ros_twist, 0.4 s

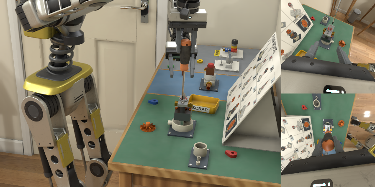R 498 -66 296, -1 1 -100, -89 -46 0, 32. L 443 65 156, 34 -71 -61, -90 -43 1, 60. Base. Camera 944 -1324 753, -39 82 -42, 90 43 1

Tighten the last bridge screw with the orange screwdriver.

right_twist: {linear: {x: 0.002, y: 0.003, z: 0.014}, angular: {x: -0.01, y: -0.02, z: 1.54}}
right_gripper: {position: 0.022}
left_twist: {linear: {x: 0.000, y: 0.000, z: 0.000}, angular: {x: 0.00, y: 0.00, z: 0.00}}
left_gripper: {position: 0.060}
cmd_vel: {linear: {x: 0.000, y: 0.000}, angular: {z: 0.000}}
